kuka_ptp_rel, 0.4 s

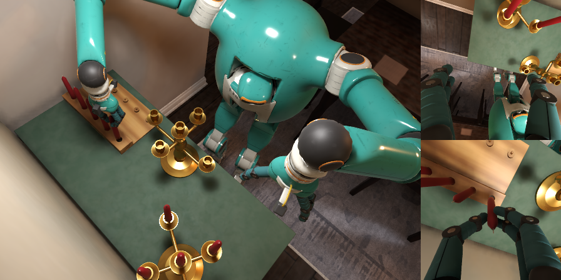R joints 110 86 -109 107 -78 66 112, 448 -351 171, 0 0 -100, -29 96 0, 7, tips 0 -13 145, 12 13 146, -12 10 146. L joints 114 63 -61 84 -73 114 -37, 489 208 442, 0 0 -100, 0 -100 0, 126, tips 0 75 145, 12 -74 147, -12 -74 147. Torso joints 458. Base. Camera 746 138 1014, -44 -17 -88, -52 85 10

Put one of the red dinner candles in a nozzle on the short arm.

R: PTP_REL {A1 1.22, A2 0.07, A3 0.96, A4 0.16, A5 0.86, A6 1.82, A7 -0.62}
R: GRIP(0.0)
R: SET_thumb({thumb_x 0.0, thumb_y 1.0, thumb_z -0.3})
R: SET_index({index_x 0.0, index_y -1.1, index_z -1.0})
R: SET_middle({middle_x 0.0, middle_y -1.9, middle_z -0.8})
L: PTP_REL {A1 -0.03, A2 0.05, A3 0.01, A4 0.04, A5 0.01, A6 -0.01, A7 -0.02}
